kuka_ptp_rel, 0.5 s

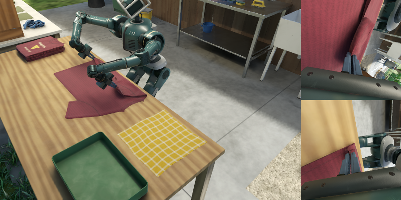R joints 108 44 -119 103 -51 96 -40, 329 -214 38, -62 -1 -78, -78 0 62, 5. L joints 103 39 -113 71 124 -114 -58, 435 284 73, -63 0 -77, -77 0 63, 3. Torso joints 257. Base. Camera 1027 1373 926, -50 -60 -62, -77 63 0

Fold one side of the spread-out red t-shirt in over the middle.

R: PTP_REL {A1 -2.93, A2 -2.46, A3 -0.44, A4 -5.20, A5 2.22, A6 2.70, A7 -2.57}
R: GRIP(6.8)
L: PTP_REL {A1 -4.61, A2 -7.55, A3 -5.28, A4 -13.62, A5 2.25, A6 -1.28, A7 -8.13}
L: GRIP(0.0)
SET_torso({t1 -1.0})
